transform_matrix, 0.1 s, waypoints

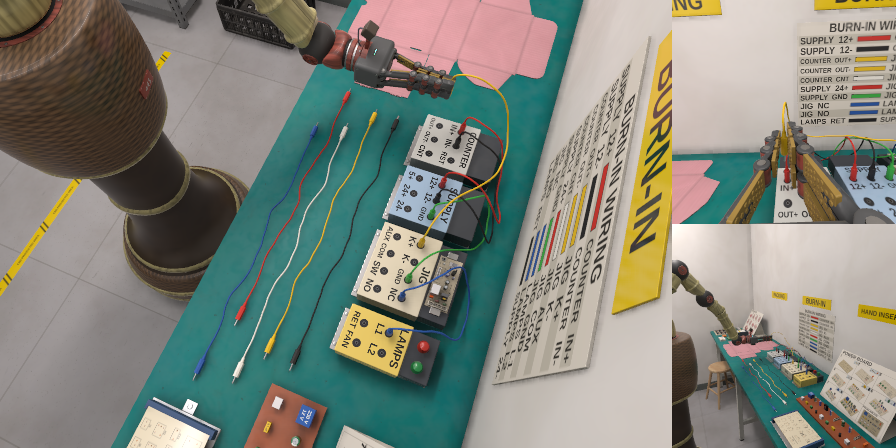R 828 31 183, 96 -27 -5, -27 -96 1, 10. Base. Camera 711 -587 895, -8 38 -92, 99 11 -5
matrix: 0.052 -0.267 0.962 0.828 -0.007 -0.964 -0.267 0.031 0.999 0.007 -0.052 0.183; gripper: 0.010
base: 0.000 0.000 0.000

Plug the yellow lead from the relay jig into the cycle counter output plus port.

matrix: 0.084 -0.279 0.957 0.811 -0.065 -0.960 -0.274 0.034 0.994 -0.039 -0.099 0.147; gripper: 0.000
